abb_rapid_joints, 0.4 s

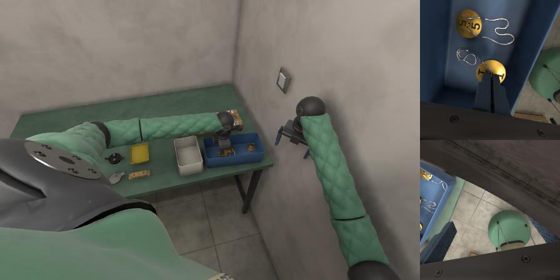R joints 36 5 -42 94 29 -116 49, 736 77 248, 0 0 -100, 0 -100 0, 110. L joints 27 51 -50 101 52 -82 -6, 672 365 84, 1 0 -100, -71 -71 -1, 2. Torso joints 945. Camera 128 51 901, 53 38 -76, 58 -82 0
T_ROB_R: MoveAbsJ [35.5,4.8,-42.2,94.2,29.2,-115.9,48.6], vmax, fine, tool0;
T_ROB_R: g_MoveTo 110.0;
T_ROB_L: MoveAbsJ [27.3,50.9,-49.9,100.8,52.5,-82.5,-6.5], vmax, fine, tool0;
T_ROB_L: g_MoveTo 1.6;
Set_torso [945.2];

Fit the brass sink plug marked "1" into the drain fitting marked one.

T_ROB_L: MoveAbsJ [32.1,54.7,-48.5,107.7,58.0,-89.4,-13.7], vmax, fine, tool0;
T_ROB_L: g_MoveTo 0.0;
